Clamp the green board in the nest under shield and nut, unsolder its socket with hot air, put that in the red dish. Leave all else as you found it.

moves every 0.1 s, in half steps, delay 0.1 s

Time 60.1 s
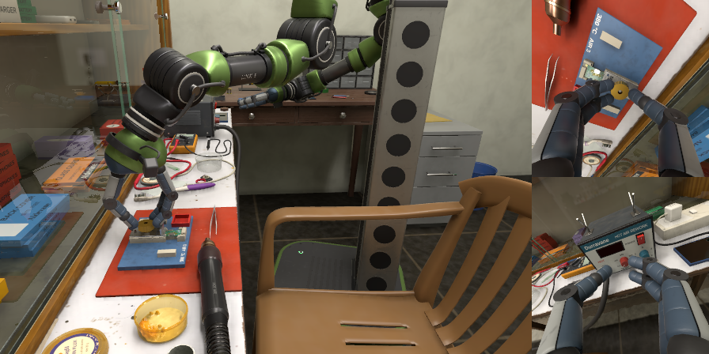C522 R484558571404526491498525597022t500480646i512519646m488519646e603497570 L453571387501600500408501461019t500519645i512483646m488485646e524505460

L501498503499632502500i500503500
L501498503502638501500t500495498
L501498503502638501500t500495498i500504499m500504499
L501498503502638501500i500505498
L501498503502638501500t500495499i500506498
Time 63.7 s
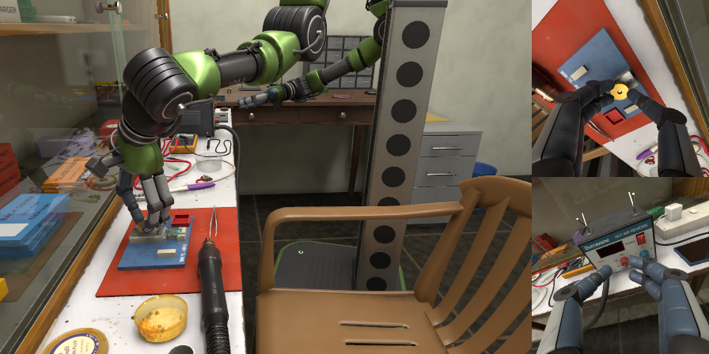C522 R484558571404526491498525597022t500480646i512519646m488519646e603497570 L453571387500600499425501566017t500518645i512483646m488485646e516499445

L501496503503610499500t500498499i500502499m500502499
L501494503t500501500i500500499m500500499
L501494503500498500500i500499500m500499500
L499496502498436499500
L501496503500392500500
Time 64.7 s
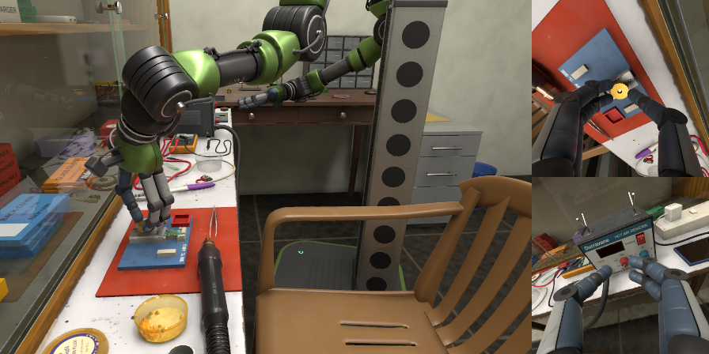C522 R484558571404526491498525597022t500480646i512519646m488519646e603497570 L453571387501600500412501548019t500519645i512482646m488483647e518500447

L502500501499366502500
L502500501499370502500
L499500502498392504500t500501500
L500500500498432504500t500497499i500502499m500503499
L499500502499488502500t500495499i500504499m500504499
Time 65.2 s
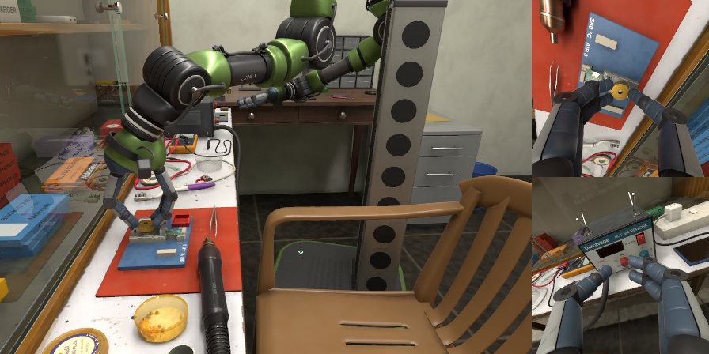C522 R484558571404526491498525597022t500480646i512519646m488519646e603497570 L453571387501600501409501458020t500519645i512482646m488483647e524504459

L501500503500548500500t500496499i500503499m500503499
L501500503501592498500m500504499
L501500503500620500500t500496499i500503499
L501500503499632502500
L501498503501638503500
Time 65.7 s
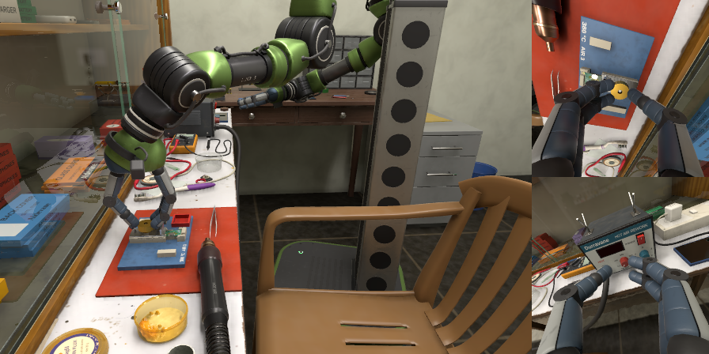C522 R484558571404526491498525597022t500480646i512519646m488519646e603497570 L453571387501600500401501485017t500518645i512483646m488485646e523504456

L501498503501640503500
L501498503502638501500
L501500503502638501500t500495498i500503499
L501498503503638499500m500503499
L501498503503626499500
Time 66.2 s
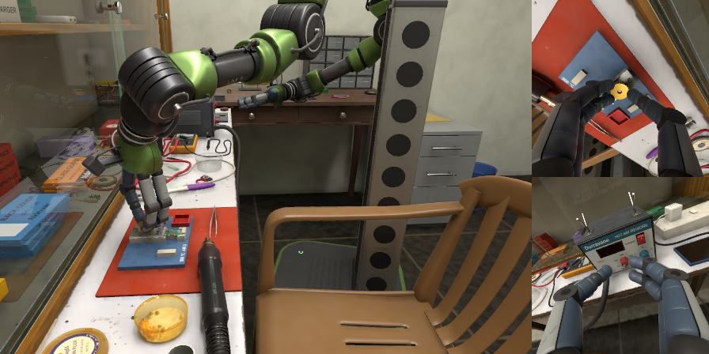C522 R484558571404526491498525597022t500480646i512519646m488519646e603497570 L453571387500600499433501574017t500518645i512484646m488485646e515498443

L501498503503586499500
hold
hold
hold
Lt500498500
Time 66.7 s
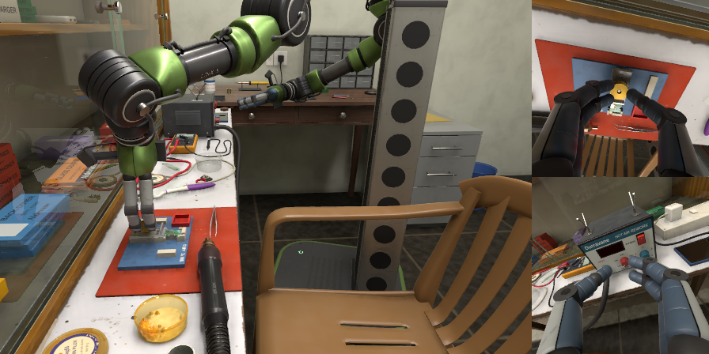C522 R484558571404526491498525597022t500480646i512519646m488519646e603497570 L453571387500600500484500599016t500517644i512483646m488485646e507492435

hold
L499498502t500499500i500501500m500502500
L499496502500496500500t500500499i500499500m500499500
L499496502498466499500
L499498502498422499500
L499498502500386500500i500501500
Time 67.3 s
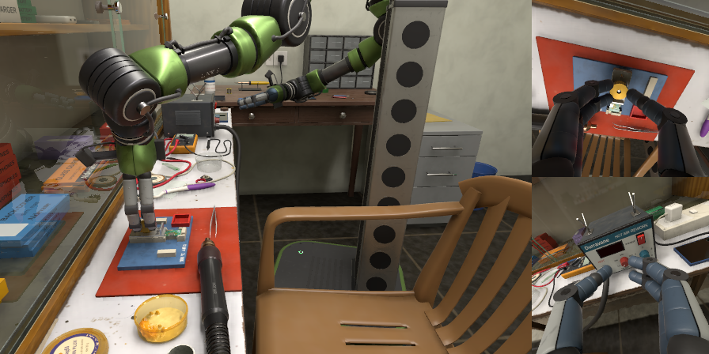C522 R484558571404526491498525597022t500480646i512519646m488519646e603497570 L453571387500600500475500597017t500517644i512482646m488483647e508492436

L502498501499368502500
L502498501499364502500t500500501m500502500
L502498501499364502500
L500498500499364502500
L500498500499364502500
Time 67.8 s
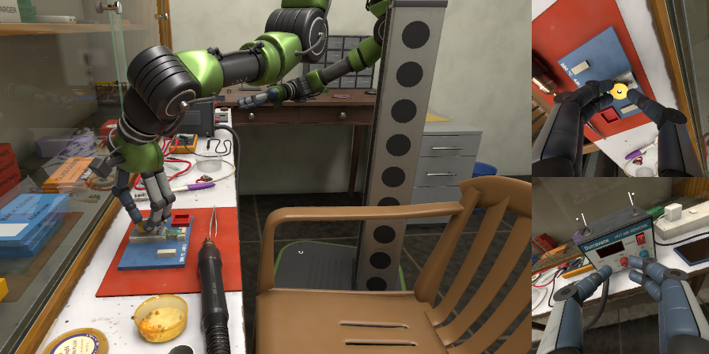C522 R484558571404526491498525597022t500480646i512519646m488519646e603497570 L453571387501600500407501538018t500518644i512483646m488483647e518500448

L500500500499366502500
L502502501499368502500t500499499
L500502500498394504500t500501501i500499501
Lt500497500i500502500m500503499
L500500500499496502500t500496499i500503499m500505498
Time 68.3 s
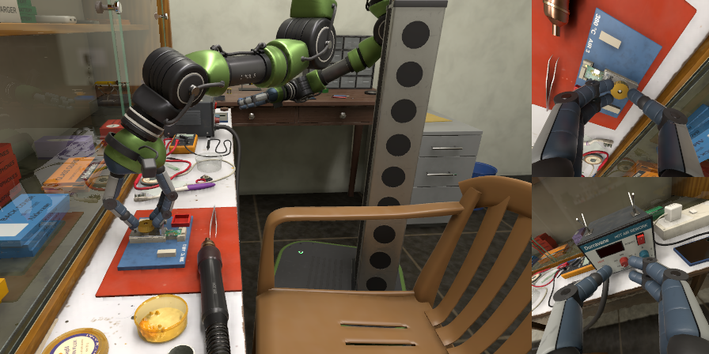C522 R484558571404526491498525597022t500480646i512519646m488519646e603497570 L453571387500600500413500451019t500519645i512482646m488484647e524504459

L501500503500554500500t500495499i500504499
L501500503501596498500m500505499
L501500503500622500500
L501500503500632500500t500495498m500503499
L501500503501638503500
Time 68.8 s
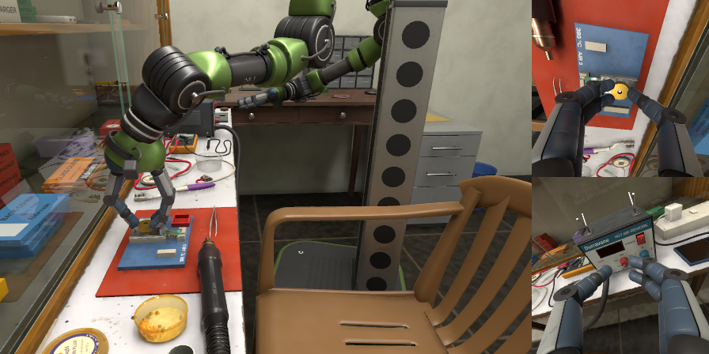C522 R484558571404526491498525597022t500480646i512519646m488519646e603497570 L453571387501600500400501496017t500518645i512484646m488485646e523504456

L500500504502640501500m500503499
L501500503502640501500
L503500503502638501500
L503498503503638499500
L503498503503620499500t500497499i500502499m500502499
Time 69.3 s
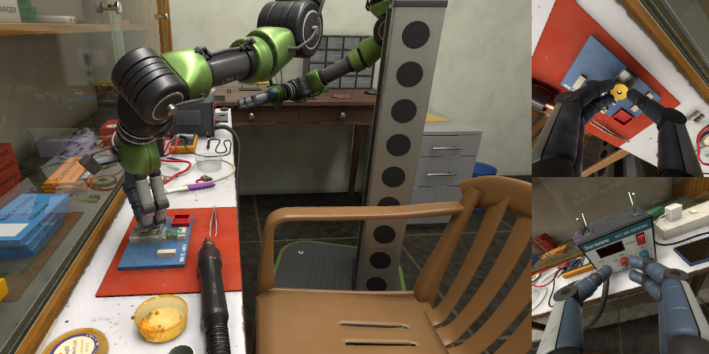C522 R484558571404526491498525597022t500480646i512519646m488519646e603497570 L453571387500600499442501581017t500518645i512484646m488485646e514498443

L501496503503578499500t500499500i500501500m500501500
L501496503503520499500t500501500i500499500m500499500
L501496503501454498500
L501496503500404500500
L502496501500376500500
